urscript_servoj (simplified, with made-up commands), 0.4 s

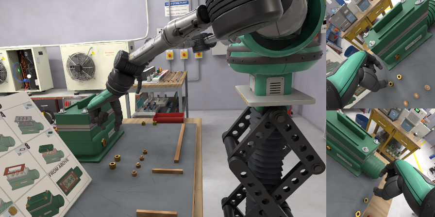R joints 74 54 -78 111 55 -61 55, 511 -123 181, -1 14 -99, 98 18 2, 20, tips 15 22 124, 15 72 125, 6 44 74, -10 40 66, -22 39 59. L joints 100 68 -115 115 58 -42 53, 489 221 140, 0 -9 -100, -98 19 -2, 19, tips 15 -22 124, 16 -68 125, 6 -44 74, -10 -40 66, -22 -39 59. Torso joints 359. Base. Camera 213 852 374, 16 -95 -27, -99 -15 -6
right: servoj([1.2887, 0.9409, -1.3645, 1.9437, 0.9560, -1.0580, 0.9542])
right: rq_move(201)
right: set_thumb([0.015, 0.022, 0.124])
right: set_index([0.015, 0.072, 0.125])
right: set_middle([0.006, 0.044, 0.074])
right: set_ring([-0.010, 0.040, 0.066])
right: set_little([-0.022, 0.039, 0.059])
left: servoj([1.7426, 1.1815, -2.0051, 2.0008, 1.0163, -0.7327, 0.9296])
left: rq_move(204)
left: set_thumb([0.015, -0.022, 0.124])
left: set_index([0.016, -0.068, 0.125])
left: set_middle([0.006, -0.044, 0.074])
left: set_ring([-0.010, -0.040, 0.066])
left: set_little([-0.022, -0.039, 0.059])
set_torso([0.359])
set_base([0.000, 0.000, 0.0000])

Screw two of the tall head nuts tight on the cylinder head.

right: servoj([1.1572, 0.9663, -1.4704, 1.9511, 0.7462, -0.9673, 0.9507])
right: rq_move(205)
right: set_thumb([0.015, 0.023, 0.124])
right: set_index([0.015, 0.070, 0.126])
right: set_ring([-0.010, 0.040, 0.067])
right: set_little([-0.021, 0.039, 0.059])
left: servoj([1.6338, 1.1341, -2.0906, 1.9041, 0.8512, -0.6104, 0.9234])
left: set_thumb([0.015, -0.023, 0.125])
left: set_index([0.015, -0.070, 0.125])
left: set_ring([-0.010, -0.041, 0.066])
left: set_little([-0.021, -0.039, 0.059])
set_base([0.000, 0.000, -0.0002])
